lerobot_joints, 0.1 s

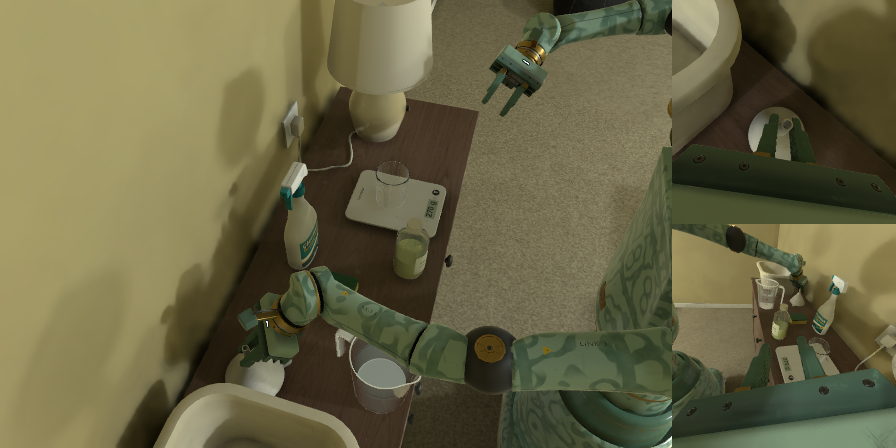R joints 54 94 -54 112 -33 58 -126, 436 -301 260, 32 89 -32, 91 -18 38, 36. L joints 86 18 -82 35 64 -68 -101, 771 327 97, 55 34 -77, 52 -86 -1, 17. Torso joints 290. Camera 470 672 998, 21 -59 -78, -95 -31 -2
{"right_j1.pos": 53.5, "right_j2.pos": 93.6, "right_j3.pos": -53.8, "right_j4.pos": 112.3, "right_j5.pos": -33.3, "right_j6.pos": 58.3, "right_j7.pos": -126.2, "right_grip.pos": 33, "left_j1.pos": 86.0, "left_j2.pos": 18.3, "left_j3.pos": -81.7, "left_j4.pos": 35.4, "left_j5.pos": 63.5, "left_j6.pos": -68.4, "left_j7.pos": -101.1, "left_grip.pos": 15, "t1.pos": 289.8}

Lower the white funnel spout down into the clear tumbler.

{"right_j1.pos": 53.5, "right_j2.pos": 93.6, "right_j3.pos": -53.9, "right_j4.pos": 112.3, "right_j5.pos": -33.3, "right_j6.pos": 58.3, "right_j7.pos": -126.2, "right_grip.pos": 33, "left_j1.pos": 86.0, "left_j2.pos": 18.4, "left_j3.pos": -81.7, "left_j4.pos": 35.6, "left_j5.pos": 63.5, "left_j6.pos": -68.5, "left_j7.pos": -101.0, "left_grip.pos": 0, "t1.pos": 289.8}
